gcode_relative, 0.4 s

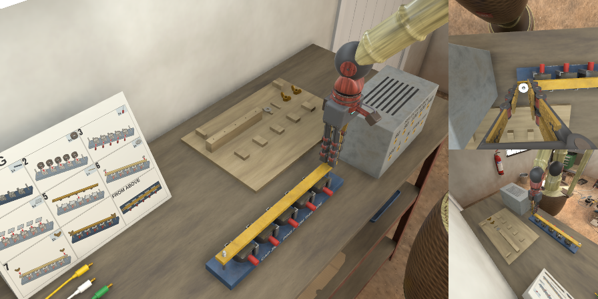R 423 185 948, 0 1 -100, -16 99 1, 21. Base. Camera -99 910 1740, 60 -44 -67, -59 -81 0

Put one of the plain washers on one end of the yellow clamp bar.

G91 G1 X0.8 Y0.0 Z-4.2 A0.0 B0.0 C0.0 S14.7
